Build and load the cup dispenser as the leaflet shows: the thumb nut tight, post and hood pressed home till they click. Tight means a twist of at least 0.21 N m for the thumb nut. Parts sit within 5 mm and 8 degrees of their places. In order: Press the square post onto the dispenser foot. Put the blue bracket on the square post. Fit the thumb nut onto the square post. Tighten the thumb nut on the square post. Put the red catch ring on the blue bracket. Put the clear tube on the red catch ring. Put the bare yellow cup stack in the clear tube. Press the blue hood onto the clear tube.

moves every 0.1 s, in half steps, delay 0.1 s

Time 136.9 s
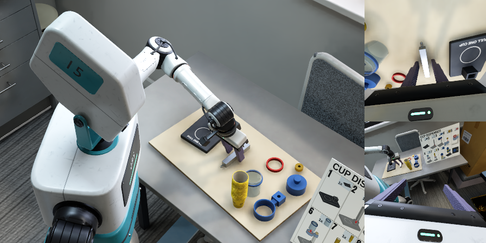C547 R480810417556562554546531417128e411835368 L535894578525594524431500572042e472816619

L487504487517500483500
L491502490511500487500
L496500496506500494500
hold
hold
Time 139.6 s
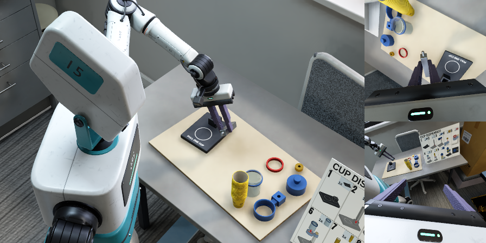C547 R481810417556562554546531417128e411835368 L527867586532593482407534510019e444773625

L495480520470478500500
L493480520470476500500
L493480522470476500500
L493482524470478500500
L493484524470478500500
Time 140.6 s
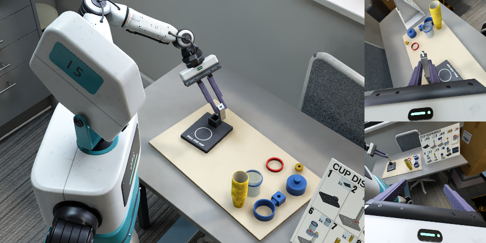C547 R480810417556562554546531417128e411835368 L523859601549572450416524452019e425775623

L492492535470478500500
L492492537470478500500
L492492537470478500500
L492496537472478500500
L494500534472478500500
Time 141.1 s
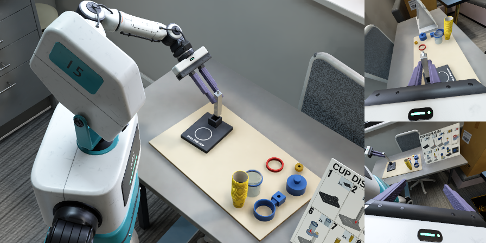C547 R480810417556562554546531417128e411835368 L521857611561556443429507430019e421782622

L496514526478482499500
L497526518486488501500
L498520508
hold
L500500500500500500500
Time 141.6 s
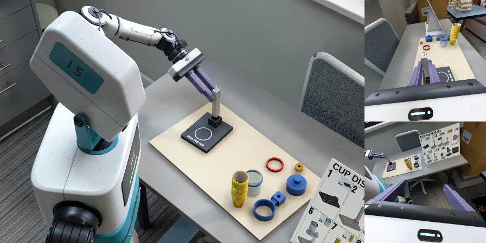C547 R481810417556562554546531417128e411835368 L520861614565550443434500425019e421786623

hold
hold
hold
L500504500
L498508500498500498500
L498510500
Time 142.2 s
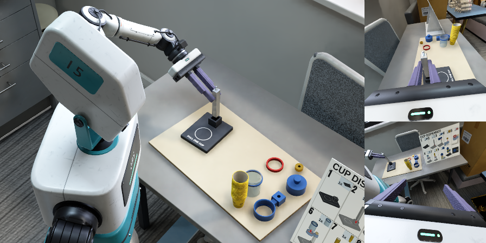C547 R480810416556562554546531417128e411835368 L520862614565550443434500425019e421787623

L500510500
L500510500
L500510500
L500510500
L500512500
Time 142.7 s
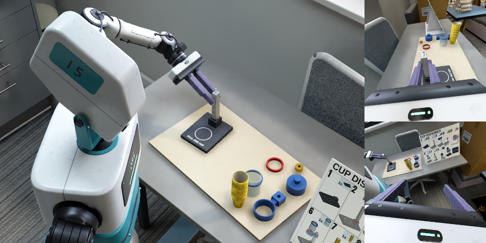C547 R480810417556562554546531417128e411835368 L520865614566549442434500425019e422788624

L500514500500500500500
L502512500
L502510500
L502510500
L502510500
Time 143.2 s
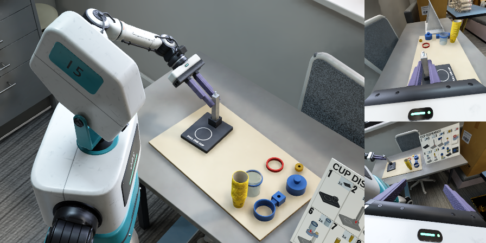C547 R480810417556562554546531417128e411835368 L520868614565549442434499425019e424790624

L502510500
L502510500
L502512500
L502512500
L502510500
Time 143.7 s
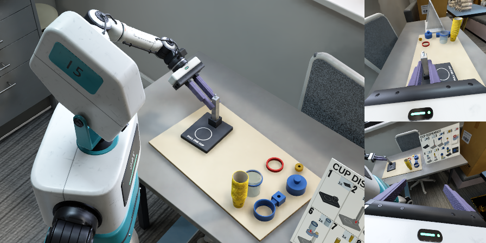C547 R480810417556562554546531417128e411835368 L520871614565549442434499425019e425791625

L502510500
L502506500
L502502502
hold
hold
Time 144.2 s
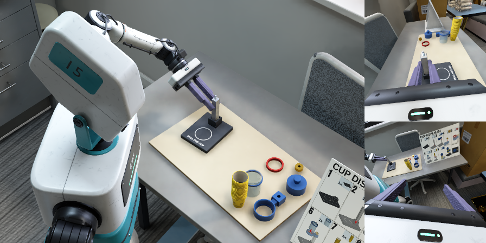C547 R480810416556562554546531417128e411835368 L520871614565549442434500425019e425791625

L500500500
hold
hold
hold
L500500500500500500535
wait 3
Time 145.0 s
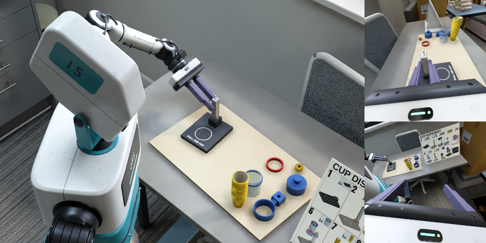C547 R480810417556562554546531417128e411835368 L520871614565549442434500425045e425791625

hold
hold
L498498502
L487484513
L473464526
L470440528506508500500
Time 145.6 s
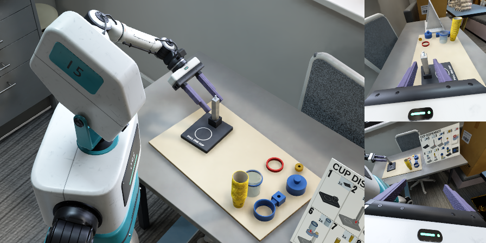C547 R481810417556562554546531417128e411835368 L517867617565549442434500425054e422789624

L473424520514518501500
L494440492518524501500
L514466463520528499500
L529484444522530499500
L534494436522530499500
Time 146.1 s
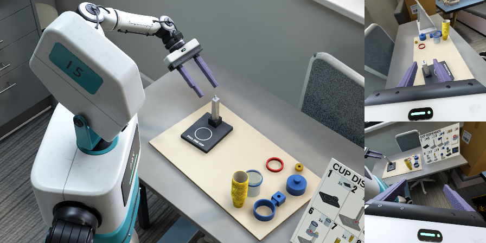C547 R480810417556562554546531417128e411835368 L516855614553558439421510440054e422781623

L536500432522530499500
L538504432524530501500
L540504431524530501500
L540504431522530499500
L538504432522528499500
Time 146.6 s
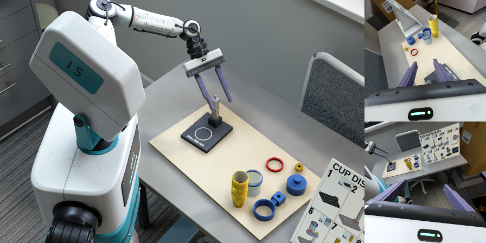C547 R481810416556563554546531417128e411835368 L528855593534574441406521473054e435780626

L538504432522528499500
L538506434522530499500
L540508433522530499500
L540512433524528501500
L538514436524528501500
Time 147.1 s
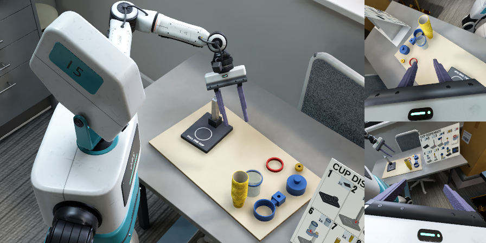C547 R480810417556563554546531417128e411835368 L539857575518586452403524505054e455789627

L538516438522530499500
L540520437522530499500
L540524437524530499500
L540522437524530499500e595540452
L538524438524528499500e593530444
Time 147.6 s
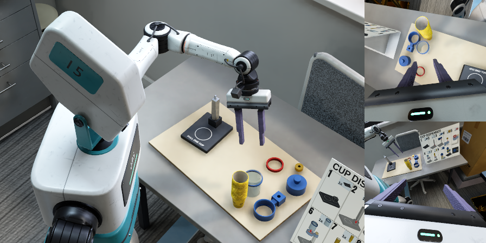C547 R481810417556563554546531417128e411835368 L549862559507594466408520535054e482804618

L538524438524528499500
L538524438524530499500
L540524439522530499500
L540524439522528499500
L541522441522528499500
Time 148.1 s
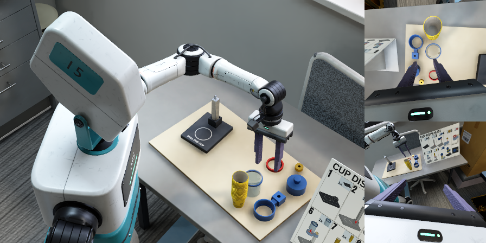C547 R480810417556563554546531416128e411835368 L561870540500599489424507565054e505810597

L535518450520524499500
L526512462514518497500
L513506481508510498500
L504502494
hold
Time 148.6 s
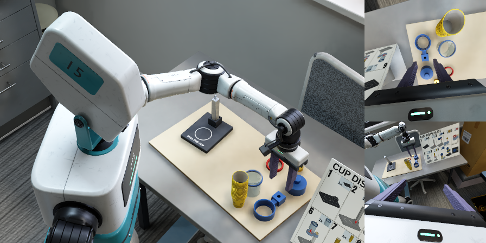C547 R480810416556563554546531417128e411835368 L567872532500600500434499575054e514810584

hold
L500524502
L500548502
L500558500
L502556500
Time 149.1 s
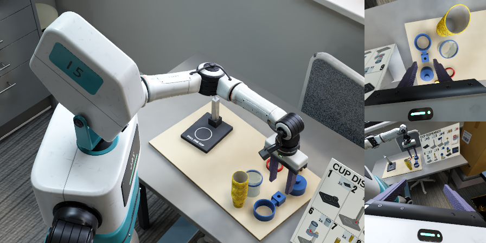C547 R480810417556562554546531417128e411835368 L567879532500600500434500575054e513813584

L502552500
L500550500
L500546500
L500540500
L500522500
